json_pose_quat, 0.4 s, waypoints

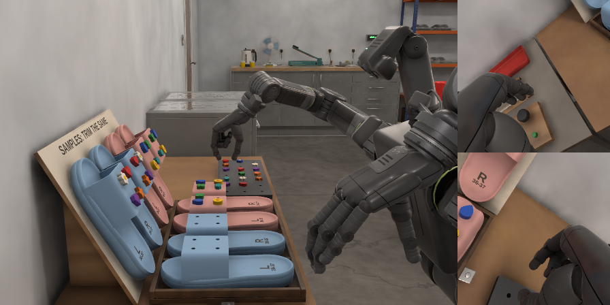R 513 -340 116, 0 1 -100, 99 -11 0, 16, tips 15 25 124, 15 68 125, 6 44 74, -10 40 66, -21 39 60. L 358 419 185, 0 0 -100, -100 0 0, 96, tips 15 12 123, 21 -106 124, 4 -106 125, -13 -107 122, -28 -104 102. Base. Camera 530 908 432, -2 -97 -24, -100 2 0
{"right": {"position": [0.513, -0.340, 0.116], "rotation": [0.004, -0.745, -0.668, -0.001], "gripper": 0.016, "thumb": [0.015, 0.025, 0.124], "index": [0.015, 0.068, 0.125], "middle": [0.006, 0.044, 0.074], "ring": [-0.010, 0.040, 0.066], "little": [-0.021, 0.039, 0.060]}, "left": {"position": [0.358, 0.419, 0.185], "rotation": [0.001, 0.707, -0.707, 0.001], "gripper": 0.096, "thumb": [0.015, 0.012, 0.123], "index": [0.021, -0.106, 0.124], "middle": [0.004, -0.106, 0.125], "ring": [-0.013, -0.107, 0.122], "little": [-0.028, -0.104, 0.102]}, "base": [0.000, 0.000, 0.000]}

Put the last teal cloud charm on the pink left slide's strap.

{"right": {"position": [0.511, -0.462, 0.055], "rotation": [0.002, -0.690, -0.724, -0.002], "index": [0.015, 0.069, 0.125]}, "left": {"position": [0.358, 0.418, 0.185]}}
